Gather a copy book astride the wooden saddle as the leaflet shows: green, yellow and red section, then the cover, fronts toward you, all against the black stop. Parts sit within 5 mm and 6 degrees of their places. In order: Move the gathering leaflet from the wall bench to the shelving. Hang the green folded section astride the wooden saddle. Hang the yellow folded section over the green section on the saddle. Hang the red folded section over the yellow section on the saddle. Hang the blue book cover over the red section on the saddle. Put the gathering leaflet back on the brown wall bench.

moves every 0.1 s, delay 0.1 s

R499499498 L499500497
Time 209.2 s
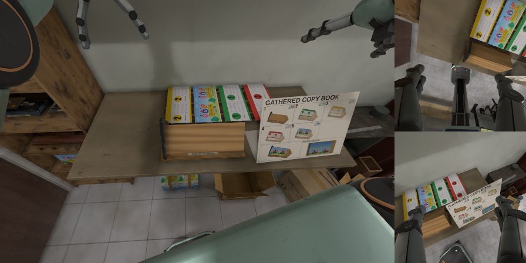C553 R585540345520573565595501469126t500425646i512574647m488574647e632543280 L449545362500600500595500531126t500575645i512426647m488426647e447512287

R499496498e500498501 L499497497e500500501
R499490498e500492501 L499491497e500492501
R499482498e500484500 L499482497e500485501
R499476498e501474495 L499476497e499485503
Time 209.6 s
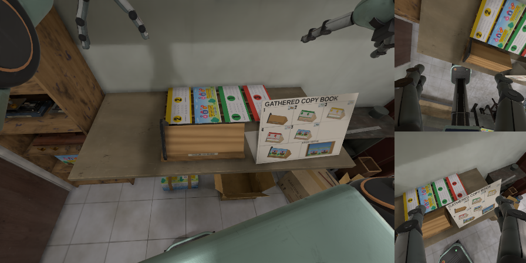C553 R585540345520573565595501469126t500425646i512574647m488574647e632543280 L449545362500600499595500531126t500575645i512426647m488426647e447513287

R499471498e503464486 L499472497e499481502
R499472498e503463485 L499474496e500479500
R499474498e501471493 L499475496e500478500
R498477498e499485506 L499479497e500481501
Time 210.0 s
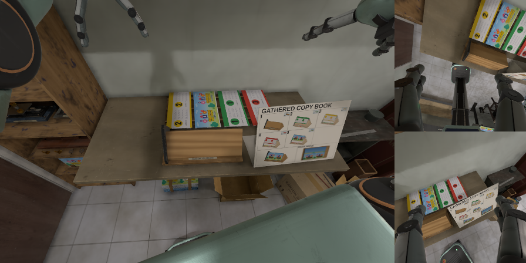C553 R585539345520573565595502469126t500425646i512574647m488574647e633539275 L449543362500600500595500531126t500575645i512426647m488426647e447514287

R498483499e496499521 L499484499e500479500
R499491500e496503517 L500492499e501487500
Le500497500
R500499498
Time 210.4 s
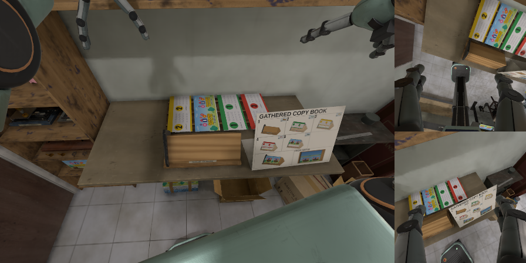C553 R585541345520574565595501469126t500425646i512574647m488574647e632543280 L449545362500600499595500531126t500575645i512426647m488426647e447512287

hold
hold
R497498502500499504500t500502500i500498500m500498500e497508510 L498499496
R494498508499498508500t500511500i500489500m500489500e497509510
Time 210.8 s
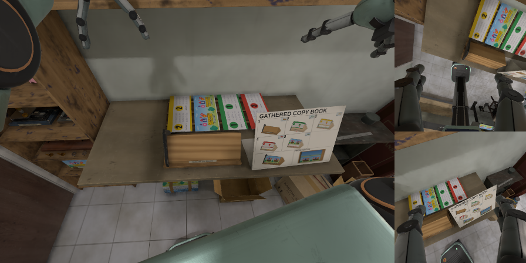C553 R585540345519574565595502469126t500425646i512574647m488574647e632543280 L449544362500600500595500531126t500575645i512426647m488426647e447512287

R491499515498497512500t500512500i500488500m500488500e499503504
R488499518497496516500t500510499i500489499m500489499e496510511
R487499518496495518500t500507499i500490499m500490499e491520522
R485500519496495518500t500506500i500489500m500489500e487524526
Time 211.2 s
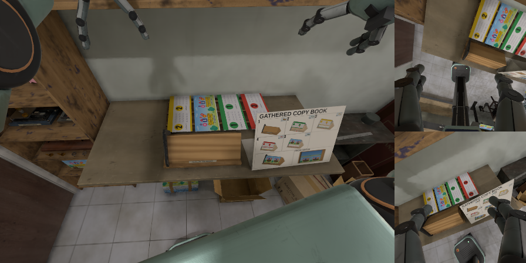C553 R580540352500578562594521474104t500438646i512559647m488559647e631547284 L449545362500600499595500531126t500575645i512426647m488426647e447512287

R484502520495495517500t500506500i500488500m500488500e487522523
R483504520495494517500t500506500i500488500m500488500e488519520
R484506518494494517500t500508500i500488500m500488500e489517516
R483508518494495517500t500508500i500488500m500488500e489517515
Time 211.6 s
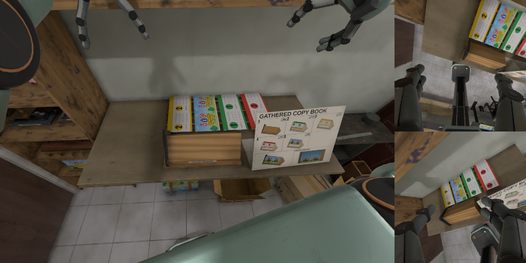C553 R573542361474580555588543479082t500446645i512545646m488545646e626555294 L449545362500600499595500531126t500575645i512426647m488426647e447512287

R483510518493495517500t500509500i500495500m500495500e489516513
R483513517493495516500t500509500i500495500m500495500
R483516516493495516500t500509500
R484519515493495516500t500505500i500497500m500497500
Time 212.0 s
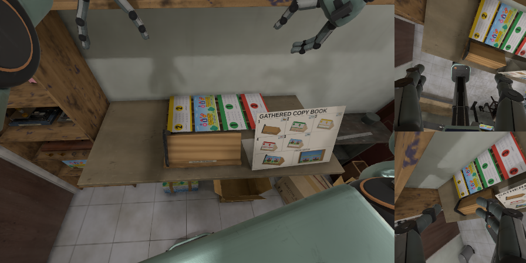C553 R565548370450575543576562479063t500457646i512537647m488537647e621562299 L449545362500600499595500531126t500575645i512426647m488426647e447512287

R484523514492496516500t500508499i500492499m500492499
R484526514492496517500t500503500i500499500m500499500
R486529512492497517500t500508499i500495499m500495499
R488531510492498517500t500501500i500503500m500503500
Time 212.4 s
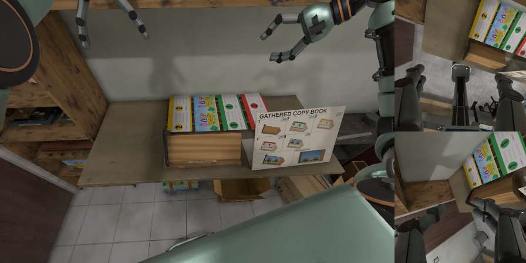C553 R558558376430565530560576475051t500464645i512532646m488532646e619570300 L449545362500600499595500531126t500575645i512426647m488426647e447512287

R488536507493499517500
R489539504494500518500i500503501m500503501
R490539500495502518500
R489537496497504518500
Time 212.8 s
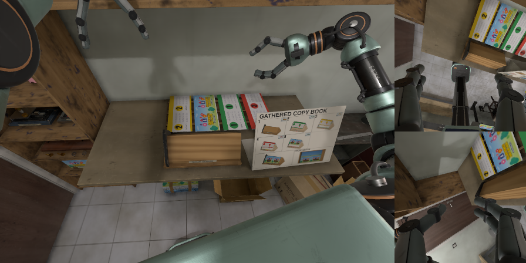C553 R553574380415547524538586467052t500465645i512534647m488534647e620576295 L449545362500600499595500531126t500575645i512426647m488426647e447512286

R485533491499506518500
R482528487500508517500
R478522484500510516500
R475516484500512516500
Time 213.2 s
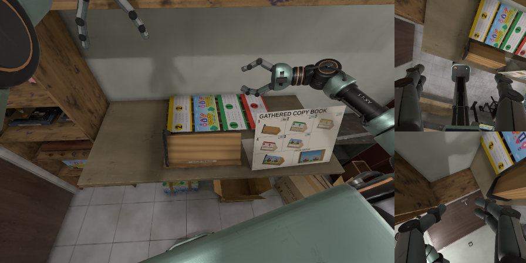C553 R546588377408524532511592463052t500465645i512534647m488534647e626576284 L449544362500600499595500531126t500575645i512426647m488426647e447512287

R475511484498514513500
R476508485496515510500
R478508485495517508500
R482507486493517505500
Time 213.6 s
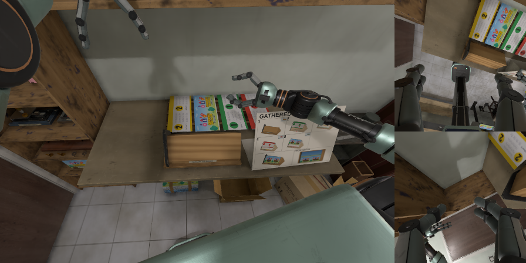C553 R535593372414509550486591460052t500465645i512534647m488534647e630573278 L449545362500600499595500531126t500575645i512426647m488426647e447512287

R485508485490516502500
R487506485489514500500e498511493
R488506485487513498500
R488508486485510495500
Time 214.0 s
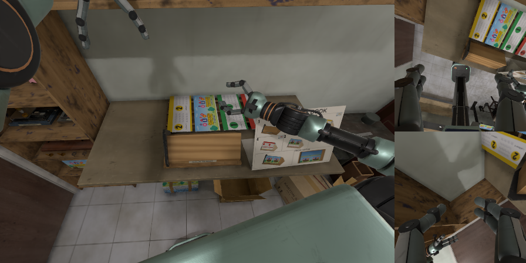C553 R529597367428515567473584453052t500465645i512534647m488534647e630577274 L449545362500600499595500531126t500575645i512426647m488426647e447512287

R486507487482507494500
R485503490482503495500
R483499497482499497500
R481497505482495500500
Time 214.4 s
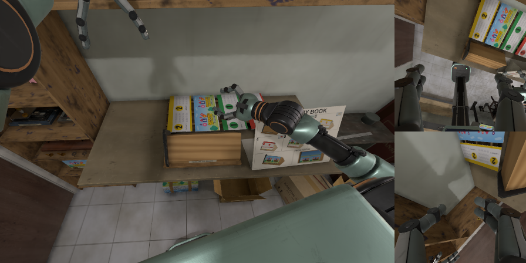C553 R523600363435537567473571435052t500465645i512534647m488534647e622593273 L449545362500600499595500531126t500575645i512426647m488426647e447512287

R480496512482493502500
R479496516482492504500
R478497517482492505500
R478498516483492505500
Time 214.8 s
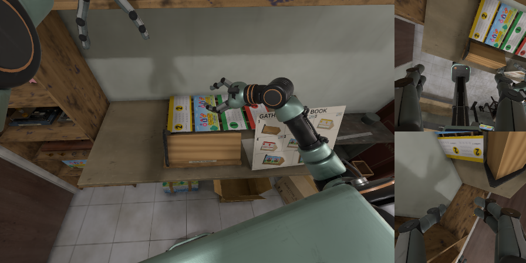C553 R515599369427549548479550416052t500465645i512534647m488534647e600610284 L449545362500600499595500531126t500575645i512426647m488426647e447512287

R478499514484492505500
R478501511484492505500
R477502509483492504500
R477502507484493503500
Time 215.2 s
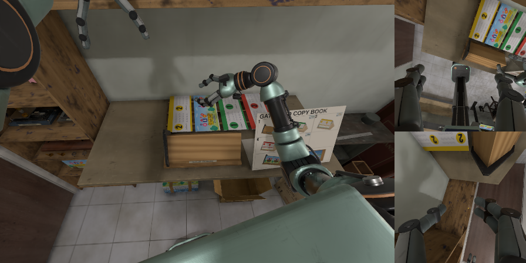C553 R505599375418552525487526404052t500465645i512534647m488534647e581613297 L449545362500600499595500531126t500575645i512426647m488426647e448512287

R481502504487494502500
R486502501490495501500
R492501499494498501500
hold
